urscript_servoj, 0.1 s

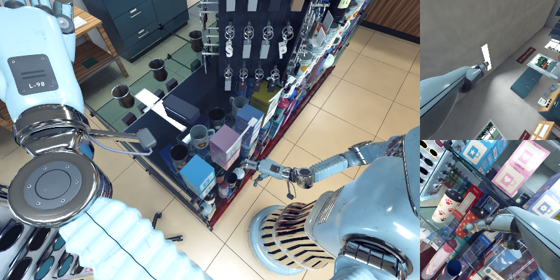R joints 2 34 -57 121 -39 -55 68, 386 -32 475, 27 7 -96, 93 22 28, 76, tips 77 61 112, 25 155 127, 7 152 128, -9 58 72, -21 59 66. L joints 145 72 -137 58 -146 -25 -91, 665 289 1260, 80 -17 -57, -47 40 -79, 54, tips 57 -141 61, 29 -204 87, 5 -218 91, -20 -206 88, -45 -176 76. Torso joints 507. Camera 301 339 1428, 35 -34 -87, -76 -64 -5
servoj([0.0362, 0.5921, -0.9896, 2.1063, -0.6739, -0.9543, 1.1900]) # right
rq_move(77) # right
set_thumb([0.077, 0.061, 0.112]) # right
set_index([0.025, 0.155, 0.127]) # right
set_middle([0.007, 0.152, 0.128]) # right
set_ring([-0.009, 0.058, 0.072]) # right
set_little([-0.021, 0.059, 0.066]) # right
servoj([2.5346, 1.2592, -2.3887, 1.0042, -2.5515, -0.4422, -1.5808]) # left
rq_move(127) # left
set_thumb([0.057, -0.141, 0.061]) # left
set_index([0.029, -0.204, 0.087]) # left
set_middle([0.005, -0.218, 0.091]) # left
set_ring([-0.020, -0.206, 0.088]) # left
set_little([-0.045, -0.176, 0.076]) # left
set_torso([0.507])

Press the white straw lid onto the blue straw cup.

servoj([-0.0588, 0.6786, -0.9522, 2.1176, -0.7314, -0.8767, 1.2640]) # right
rq_move(76) # right
set_index([0.024, 0.155, 0.127]) # right
set_middle([0.006, 0.152, 0.128]) # right
set_ring([-0.010, 0.058, 0.073]) # right
set_little([-0.019, 0.059, 0.066]) # right
servoj([2.5347, 1.2601, -2.3889, 1.0053, -2.5518, -0.4411, -1.5815]) # left
rq_move(128) # left
set_middle([0.005, -0.217, 0.092]) # left
set_ring([-0.020, -0.205, 0.089]) # left
set_little([-0.045, -0.176, 0.077]) # left
